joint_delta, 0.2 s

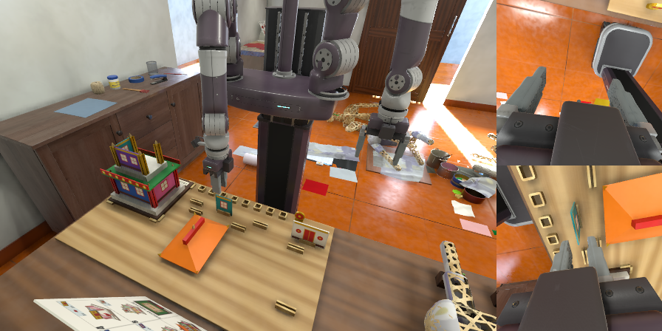R joints -24 34 46 89 -3 12 -63, 369 -55 867, 0 -1 -100, 100 -1 0, 26. L joints 61 -1 46 126 1 8 -62, 165 376 983, 1 1 -100, 0 -100 -1, 94. Torso joints 800. Base. Camera 893 280 1384, -75 -33 -58, -41 91 1

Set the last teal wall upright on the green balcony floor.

R487539508474528472483500 L500500500500502500498500
